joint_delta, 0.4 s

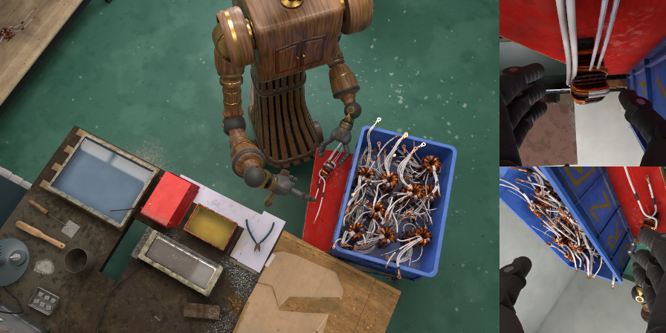R joints 24 11 101 55 -101 167, 594 -138 297, 23 68 -70, -76 -32 -57, 110, tips 0 -65 145, 23 63 147, 0 63 147, -23 63 147. L joints -25 -3 100 -123 44 3, 411 81 16, 61 -59 -53, 74 66 13, 77, tips 0 48 145, 23 -47 146, 0 -47 146, -23 -47 146. Torso joints 804. Camera 1034 -360 1891, -35 4 -94, 29 95 -7

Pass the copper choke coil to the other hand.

R500500500500500500501t500501500i500500500m500500500r500500500 L512482481482489569477t500478498i500512500m500512500r500512500
